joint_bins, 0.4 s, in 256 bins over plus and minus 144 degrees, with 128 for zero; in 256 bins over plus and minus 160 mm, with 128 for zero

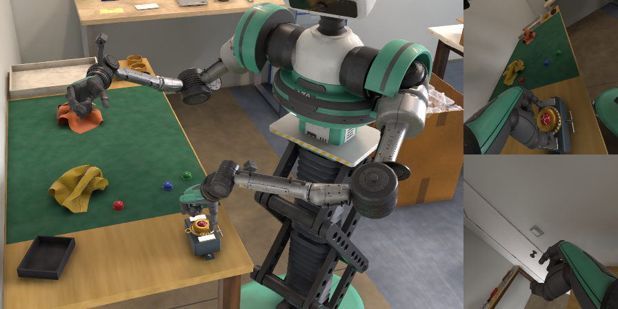R joints 11 44 17 103 -78 49 -144, 532 -306 381, 28 96 -10, 96 -27 6, 24, tips 15 20 124, 15 74 125, 6 44 75, -10 40 66, -21 39 59. L joints 64 22 -85 92 82 -52 -31, 383 -97 74, -2 0 -100, 8 100 0, 37, tips 15 -11 125, 14 -82 125, 6 -44 74, -10 -40 66, -22 -39 58. Torso joints 320. Base. Camera 1186 705 983, -64 -56 -53, -67 74 2

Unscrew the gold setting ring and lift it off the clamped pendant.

128 128 128 128 128 128 128 62 128 128 128 128 128 128 128 128 128 128 128 128 128 128 128 130 115 130 107 142 105 84 99 128 128 128 128 128 128 128 128 128 128 128 128 129 128 129 128 128 128 128
